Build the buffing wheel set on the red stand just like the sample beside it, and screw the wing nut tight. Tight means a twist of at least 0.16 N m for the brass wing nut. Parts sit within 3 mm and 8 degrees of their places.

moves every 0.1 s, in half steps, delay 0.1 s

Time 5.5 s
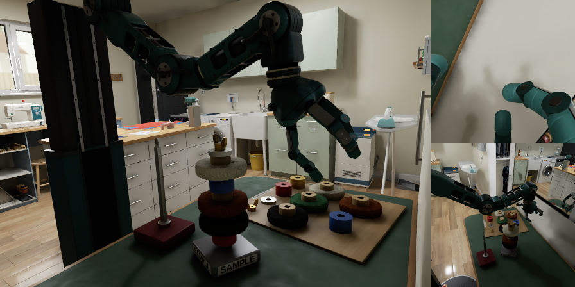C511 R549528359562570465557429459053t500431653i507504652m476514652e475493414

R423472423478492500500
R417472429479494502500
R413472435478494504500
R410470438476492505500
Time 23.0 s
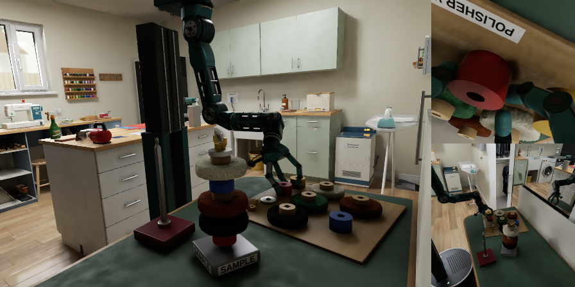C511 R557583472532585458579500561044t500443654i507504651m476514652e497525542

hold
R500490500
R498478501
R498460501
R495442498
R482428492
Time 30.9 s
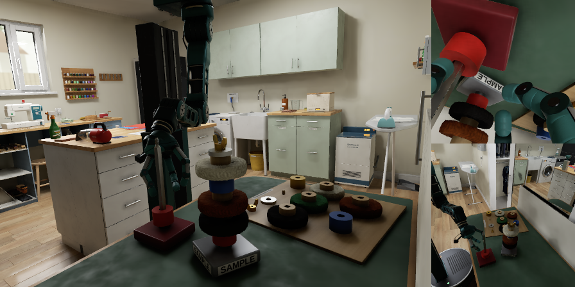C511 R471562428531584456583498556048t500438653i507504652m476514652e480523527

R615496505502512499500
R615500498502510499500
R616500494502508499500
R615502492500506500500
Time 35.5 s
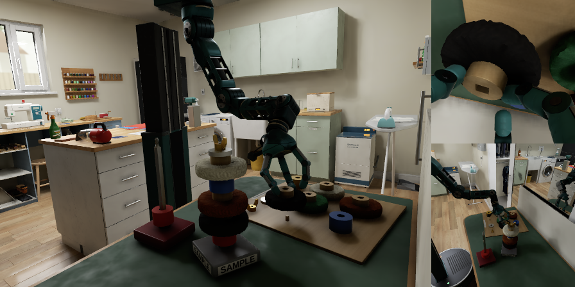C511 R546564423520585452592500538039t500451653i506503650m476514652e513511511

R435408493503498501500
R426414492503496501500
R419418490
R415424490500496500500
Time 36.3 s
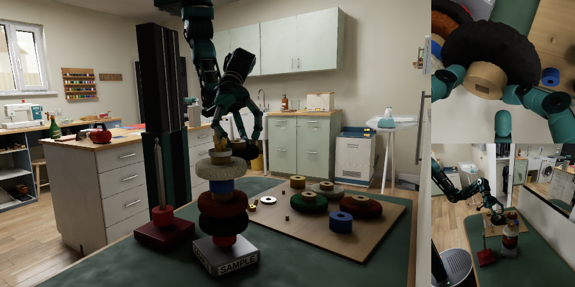C511 R514531420523586454590499543039t500451653i506503650m476514652e500514509

R401440489500492500500
R399442488498492501500
R396446486498492501500
R396452486498490501500
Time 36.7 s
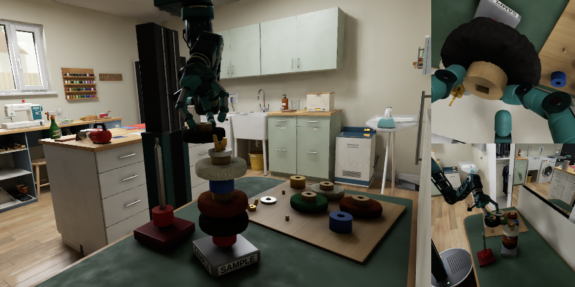C511 R493519417525586455588499548039t500451653i506503650m476514652e491511503

R396460486497490499500
R405478487495488498500
R419496490495488498500
R449510496496492500500
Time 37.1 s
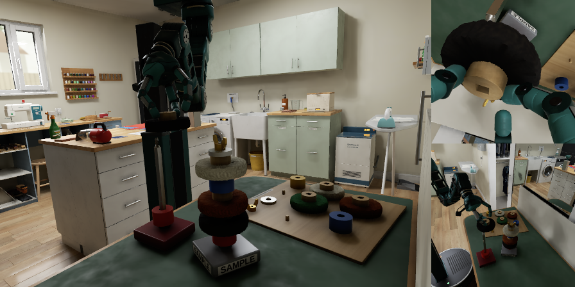C511 R473513415530585456583499555039t500451653i506503650m476514652e479508498

R476512499496496500500
R496510500498498501500
hold
R502500499500500500500
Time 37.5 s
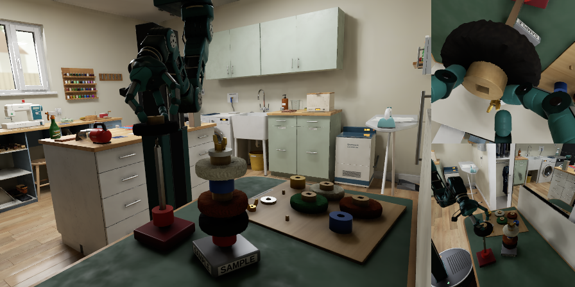C511 R468515414531584455582500558039t500451653i506503650m476514652e474509500

hold
hold
hold
hold
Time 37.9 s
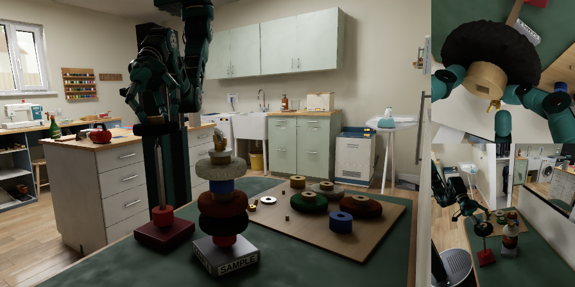C511 R468515414532584455582500558039t500451653i506503650m476514652e474509500

R501502502
R501508502501502502500
R500516500
R502526499500502500500
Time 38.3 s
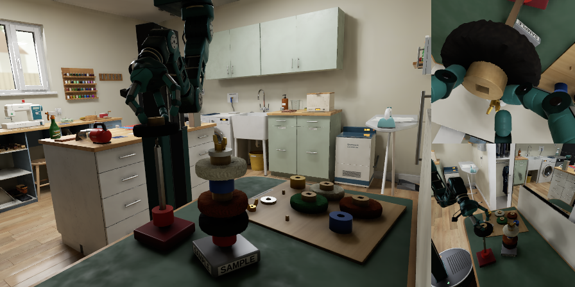C511 R468516414531584455582500557039t500451653i506503650m476514652e475509500

R500534500500502500500
R501540502
R500548500
R501560502
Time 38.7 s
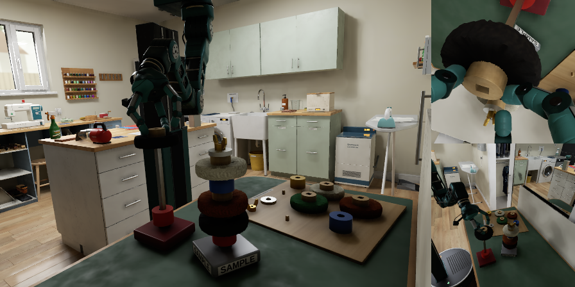C511 R468524414530584455583500556039t500451653i505503650m476514652e476512504

R500572500
R500584500
R502590499
R502590499
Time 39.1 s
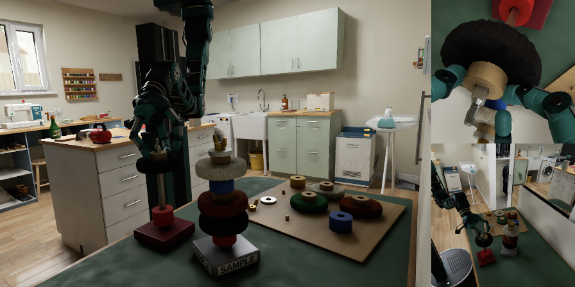C511 R468538414530584455583500556039t500451653i506503650m476514652e477515509

R502588499
R502584499
R502570499
R502552499
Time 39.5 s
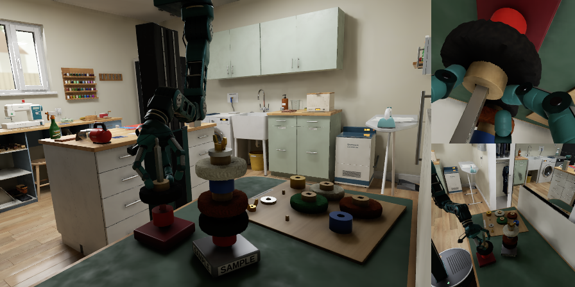C511 R468558414530584455583500556039t500451653i505503650m476514652e478518514

R502532499
R502516499
hold
R502502499
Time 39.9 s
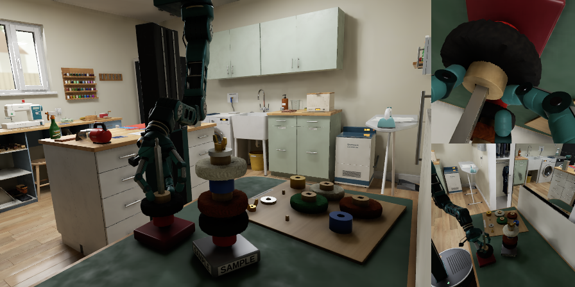C511 R468562414530584455583500556039t500450653i505503650m476514652e478518515

hold
hold
Rt500489500i502501502
Rt500488499i503502502
Rt500488499i504502503
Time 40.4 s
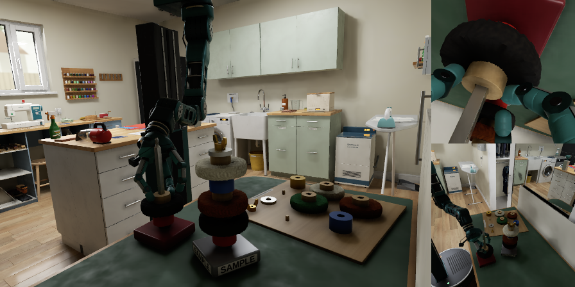C511 R468562414530584455583500556045t500443653i507504651m476514652e478518515

Rt500491499i503502502
R497500499t500498501i501501501
Rt500501501
Ri499500499
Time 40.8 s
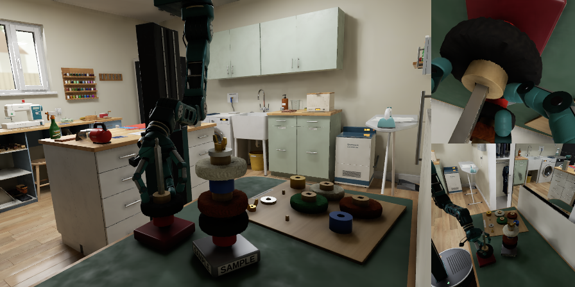C511 R468562414530584455583500556050t500437653i508505652m476514652e478518515

Rt500502500i498499499
R500500500i498499498
Ri498499498
Ri498499499
hold
Ri498499500
R501496502i499499501
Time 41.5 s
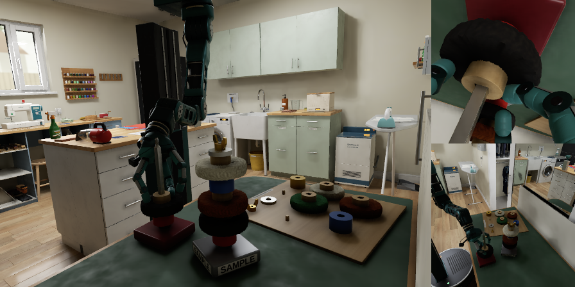C511 R468562414530584455583500556047t500439653i507504651m476514652e478518515

R501490504
R501476513
R496464523i500500499
R488458541502500499500i501501500
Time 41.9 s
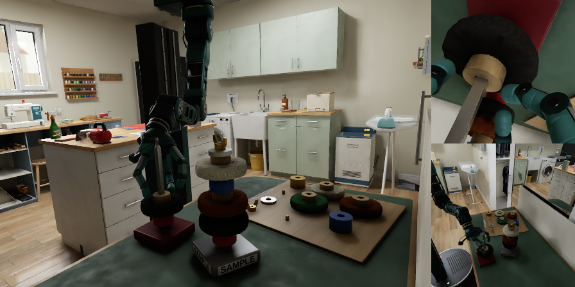C511 R468559416530584455583501556047t500439653i506503652m476514652e478518516

R487460554
R510464560504496499500
R543472556504494499500
R579480543504494499500
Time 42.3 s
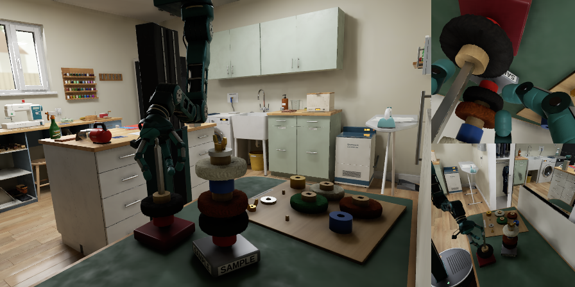C511 R470550428531585457582499558047t500439653i507504652m476514652e479522524

R601484528504494500500
R613486516504494500500i500500501
R616488513504492500500
R616490511
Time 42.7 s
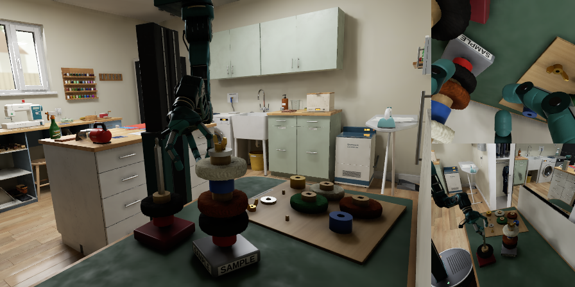C511 R489548432532586460580498560048t500439653i507504652m476514652e484523527

R615490509502494499500
R614490507502492499500
R616492507502492499500
R615492505502494499500
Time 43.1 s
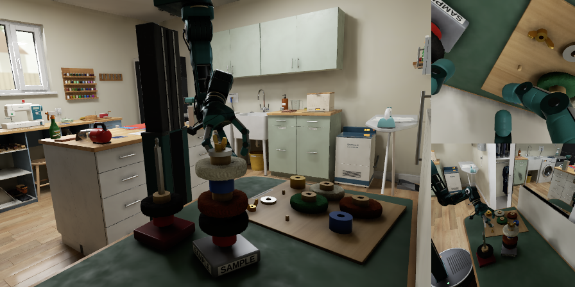C511 R512546434534586463577498564048t500439653i507504653m476514652e490522526

R615494505501494502500
R615492505501492502500
R615494505502492499500
R615494503502494499500
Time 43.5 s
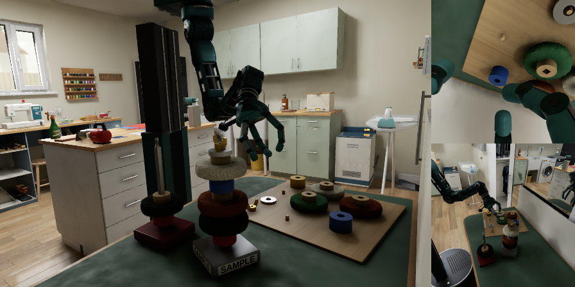C511 R537544435535587465574498568048t500439653i507504653m476514652e499520522

R615494503500494500500
R615494503500492500500
R615496503500492500500
R615498503497492499500
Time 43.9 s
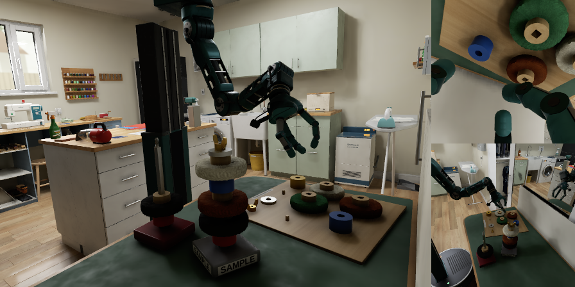C511 R563543436536587467570498571048t500439653i507504653m476514652e514513515

R617500502497492499500
R615502503497490499500
R612504502497490499500
R595516502495490498500
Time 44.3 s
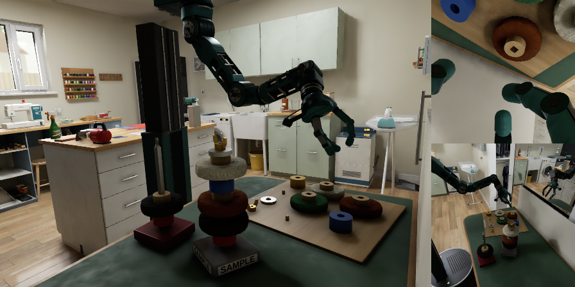C511 R584543436538587468566499575048t500439653i507504653m476514652e524506513

R574526502494490496500
R541530501497492497500
R520524501
R504514499499498498500
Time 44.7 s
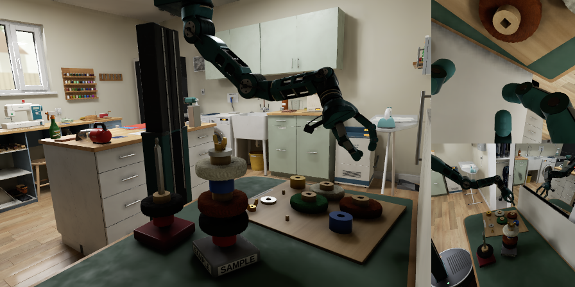C511 R598548436541585468561500579048t500439653i507504653m476514652e533499511

hold
hold
hold
hold
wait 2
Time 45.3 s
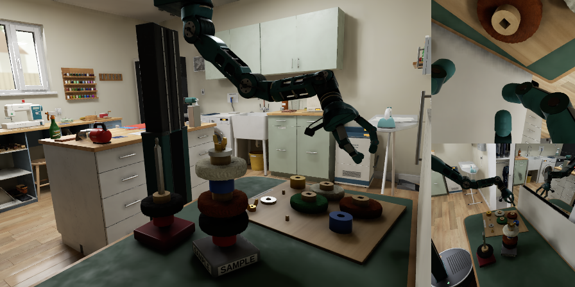C511 R598549436542585468561500579048t500439653i507504653m476514652e533499511

hold
R499500498
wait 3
R500502500
R500514500e501518502
R500532500e501536502
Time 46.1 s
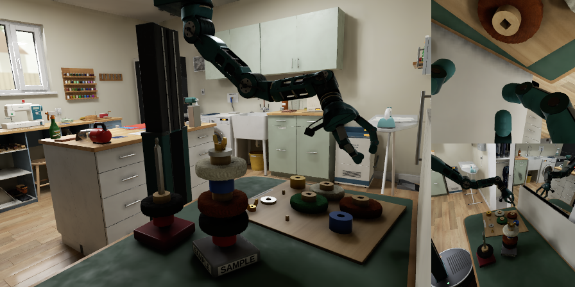C511 R598550436542585468561500579048t500439653i507504653m476514652e533499511

R501548502e499548503
R500556500e501546502
R500554500e500544500
R500546500e500544500
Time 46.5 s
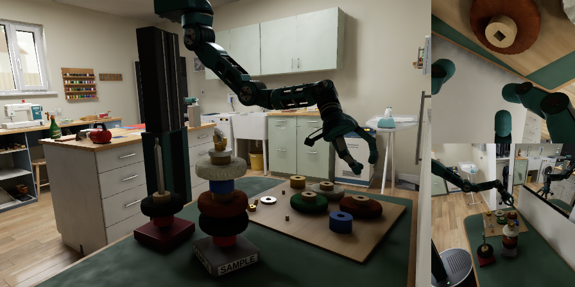C511 R598560436542585468561500579048t500439653i507504653m476514652e533509511

R500544500e500544500
R500544500e500546500
R500540500e500546500
R500526500e498540501
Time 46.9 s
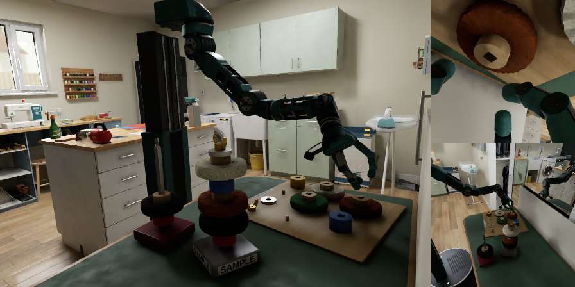C511 R598568436542585468561500579048t500439653i507504653m476514652e533516511

hold
hold
hold
hold
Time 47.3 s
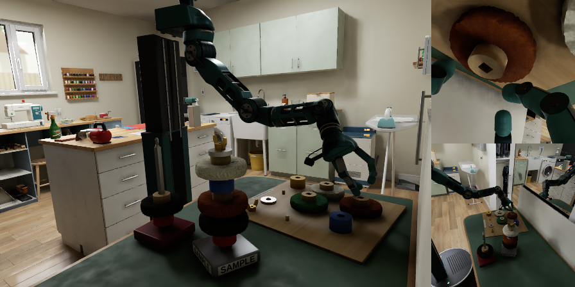C511 R598571436542585468561500579048t500439653i507504653m476514652e533521511

hold
R502506499
R504512499
R505518496
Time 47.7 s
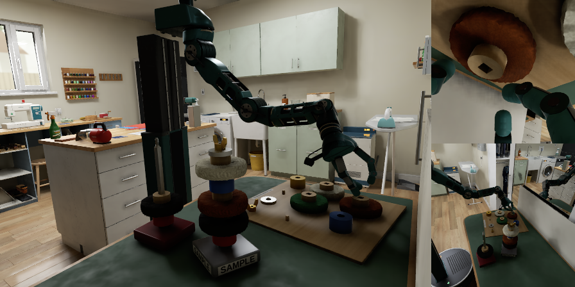C511 R598572436542585468561500579048t500439653i507504653m476514652e533521511

R506524493
R503526492
R500522496
R499516496
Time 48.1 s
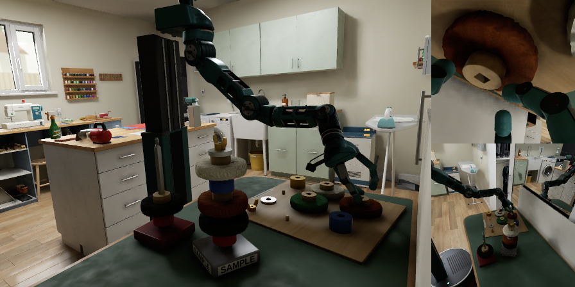C511 R599577435542585468561500579048t500439653i507504653m476514652e535518509

R499508496
hold
Ri501501500
hold
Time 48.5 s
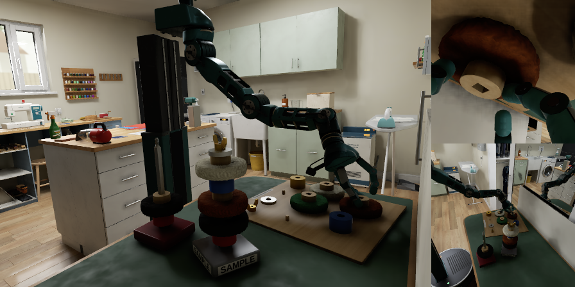C511 R598579434542585468561500579047t500439653i507504652m476514652e535518508

hold
Rt500514500i496498497
Ri495497496
Rt500514500
Rt500513499i495497496
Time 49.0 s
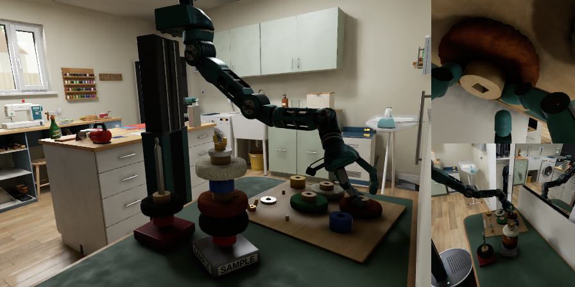C511 R598579434542585468561500579040t500448653i505503650m476514652e535518508

Rt500514498i494496496
Ri492496495
Rt500513498
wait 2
R500490500
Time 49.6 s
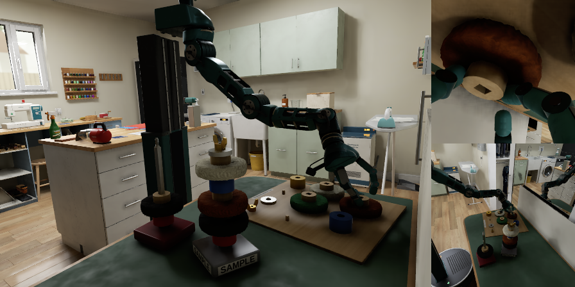C511 R598579434542585468561500579039t500451653i505503650m476514652e535518508

R498478501
R497458499
R492442497
R477428492
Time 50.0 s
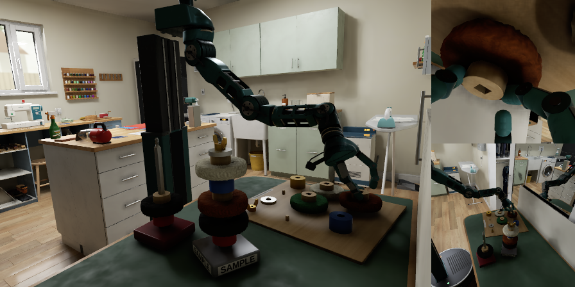C511 R598571434542585468561500579039t500451653i505503650m476514652e534519509

R458424486501500502500
R437424481501498504500
R420430477503498503500
R408436478503498501500
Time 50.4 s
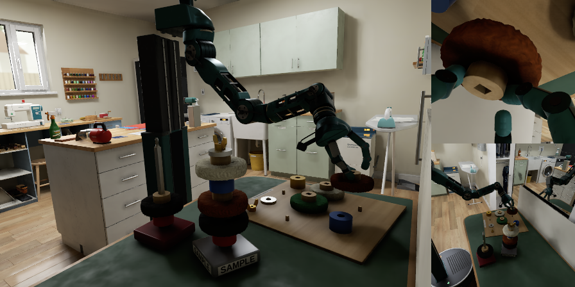C511 R588558431541586469560500580039t500451653i505503650m476514652e530522508

R405440481503496501500
R401444482
R399448483500496500500
R397452484500496500500
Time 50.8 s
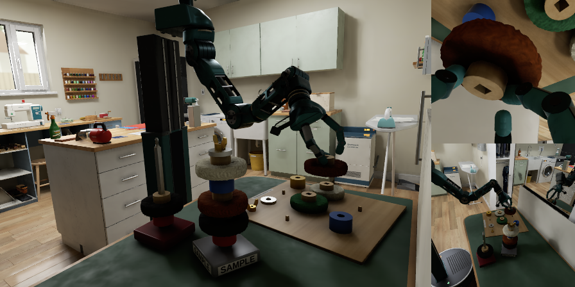C511 R566544427542586471558499581039t500451653i505503650m476514652e518527505

R397454484500496500500
R397454484500496500500
R396458486501496502500
R394458487501496502500
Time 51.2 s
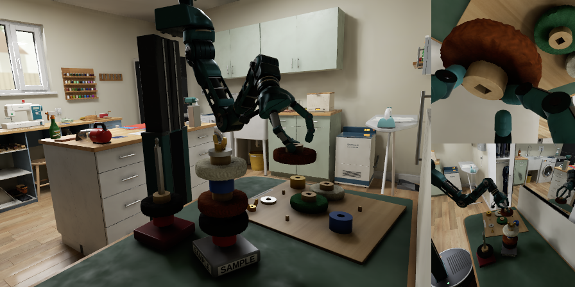C511 R548536424543586472556499583039t500451653i505503650m476514652e511528502

R394458487500494500500
R394460487
R394462487500496500500
R392462488500496500500
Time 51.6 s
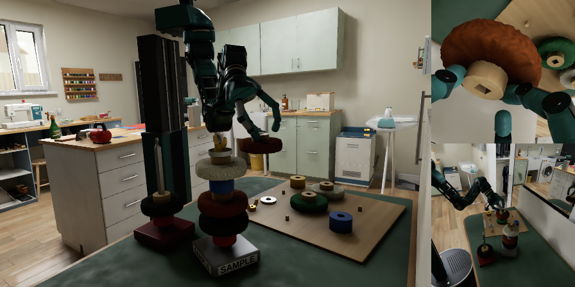C511 R523527422543586474553499585039t500451653i505503650m476514652e498526495

R392464488500494500500
R392466488500494500500
R392466488500494500500
R391468489499496498500
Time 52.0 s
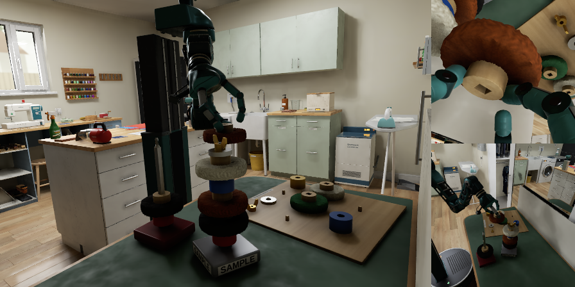C511 R504521419545586476550499587039t500451653i505503650m476514652e488523490

R391470489499496498500
R391472489497494499500
R393474490498492501500
R402484491498494501500
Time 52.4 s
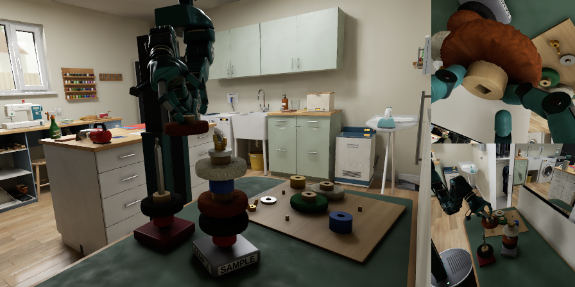C511 R481515417546585476546499589039t500451653i505503650m476514652e473518486

R417494491497494499500
R445504496
R472510500500498500500
R494508500500498500500
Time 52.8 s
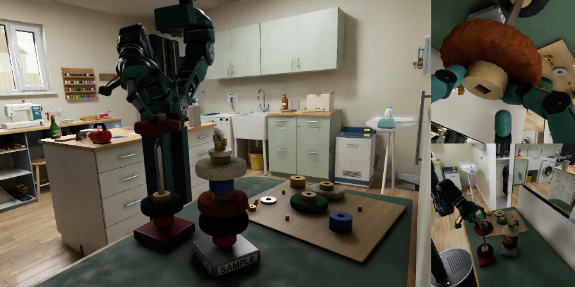C511 R466514416548585478543500590039t500451653i505503650m476514652e462514486

hold
hold
R500500500
hold
R500502500
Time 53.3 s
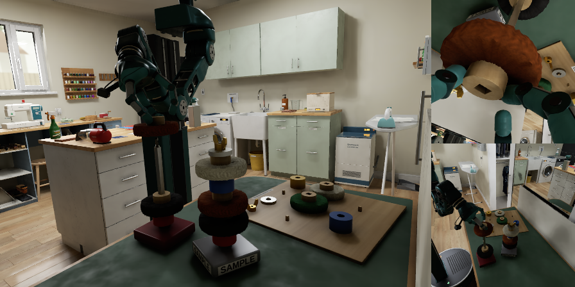C511 R466515416548585478542500591039t500451653i505503650m476514652e461514487

R501506502499502498500
R501516502
R501526502
R500532500
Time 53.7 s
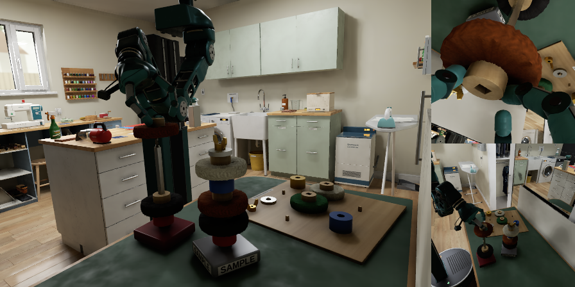C511 R466517416549584478543499590039t500451653i505503650m476514652e461516487

R500538500
R500548500
R500560500
R500572500
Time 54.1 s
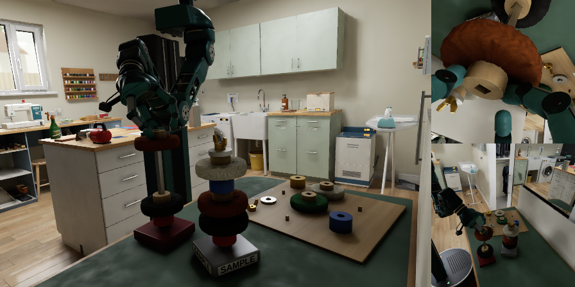C511 R466525416549584478543499590039t500451653i505503650m476514652e463520491

R500580500
R502586499
R502582499
R502568499
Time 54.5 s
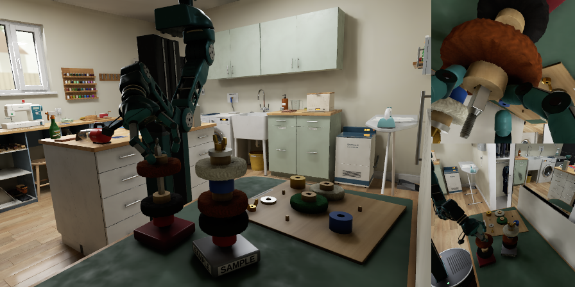C511 R466543416549584478543499590039t500451653i506503650m476514652e465528499

R502550499
R502530499
R502516499
hold
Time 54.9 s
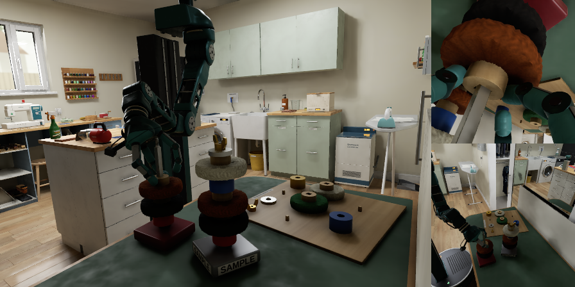C511 R466552416549584478543499590039t500451653i506503650m476514652e466530501

hold
hold
Rt500488499i503502502
Ri504502503
Rt500488499
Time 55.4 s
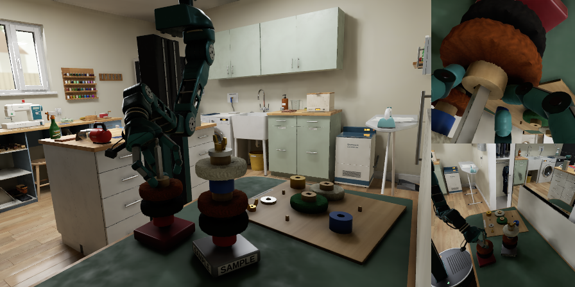C511 R466552416549584477543499590042t500446652i506504651m476514652e466530501

Rt500489499i503502502
Rt500494500
R498502501i502501501
Rt500498501i501501501
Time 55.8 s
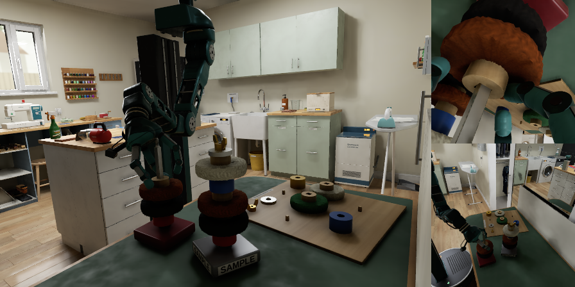C511 R466552416549584477543500590052t500434652i508504652m476514652e467530501

Rt500498501i501500500
Rt500497501
Ri501500500
Rt500499500
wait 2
R500496500
R499490503i501501501
R495478508
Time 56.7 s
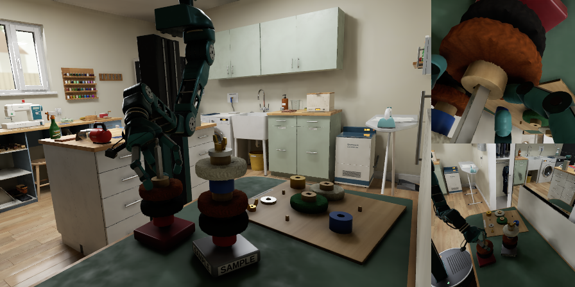C511 R466552416549584478543499590054t500430653i507504651m476514652e466530501

R485466517
R470460527i499500500
R459462539502500499500
R470472556
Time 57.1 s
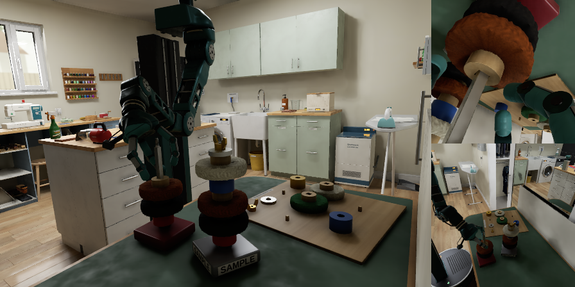C511 R463546419548584477543500590054t500430653i508505652m476514652e464530501

R492484569504500499500
R532498567t500501500
R570506552
R596514532504498499500
